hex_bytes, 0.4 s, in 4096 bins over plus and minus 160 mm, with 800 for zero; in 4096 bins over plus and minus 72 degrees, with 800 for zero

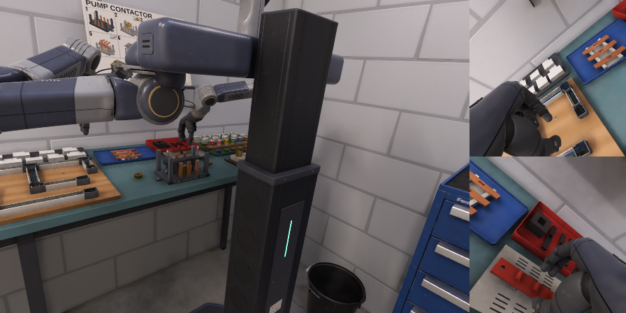R -182 305 1097, -1 100 0, -65 0 76, 37, tips 15 21 125, 23 73 126, 7 73 125, -10 40 66, -21 39 60. L -433 206 768, -1 100 0, 64 1 -77, 11, tips 15 -28 124, 15 -66 126, 7 -43 74, -10 -40 66, -22 -39 60. Base. Camera 390, 3 31 95, 100 -9 0

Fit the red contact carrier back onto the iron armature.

8077F59558027FE81D9D3800800800800800800800800800800800800800800800800800800800800800E25800800800800800800800800800800800800800800800800800800
